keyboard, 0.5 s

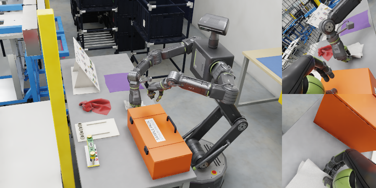R 8 1214 1688, -10 92 39, 21 40 -89, 0, tips 16 42 123, 24 58 125, 6 56 124, -10 43 56, -22 42 51. L 115 1018 1500, -7 100 6, 76 9 -65, 21, tips 15 -29 125, 23 -65 126, 6 -65 125, -10 -40 66, -22 -39 59. Base. Camera 1257, 2 55 83, 100 -3 0

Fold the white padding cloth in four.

R> d2 f10 s9 i2
